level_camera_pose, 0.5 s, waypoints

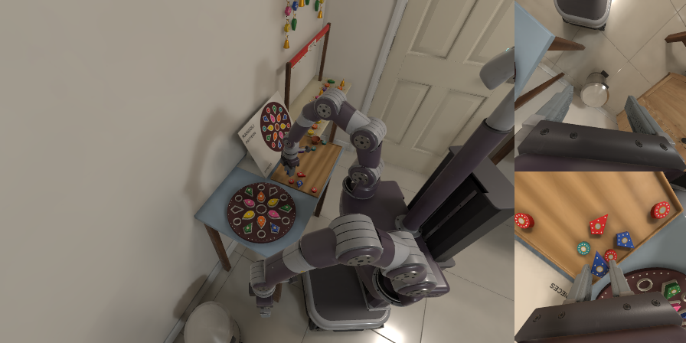R 119 957 812, 1 100 1, 45 1 -89, 33. L -16 896 210, 0 100 0, 2 0 -100, 94. Base. Camera 1030, -4 76 65, 100 5 0
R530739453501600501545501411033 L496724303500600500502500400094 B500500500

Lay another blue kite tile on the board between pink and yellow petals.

R487739424499600500517500401000
